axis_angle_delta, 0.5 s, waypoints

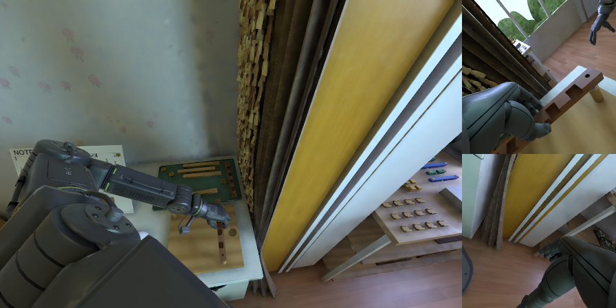R 222 -260 630, -9 -3 -100, 95 29 -10, 81, tips 13 -10 103, 18 89 104, 3 90 105, -11 90 102, -24 88 86. L 328 250 839, 2 -8 -100, -65 75 -7, 18, tips 13 -27 105, 18 -57 107, 2 -57 107, -8 -34 56, -17 -33 50. Base. Head 35 45. Camera 117 48 1493, 58 41 -70, 58 -81 0

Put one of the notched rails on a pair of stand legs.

right position: 0.0 0.0 0.0
left position: 0.1 0.0 -1.7; gripper: 0.3; thumb: 0.0 -0.9 -0.2; index: 0.0 0.5 -0.1; middle: 0.0 0.4 -0.1; ring: 0.0 0.0 0.0; little: -0.1 0.0 -0.1
head: -0.1 0.0
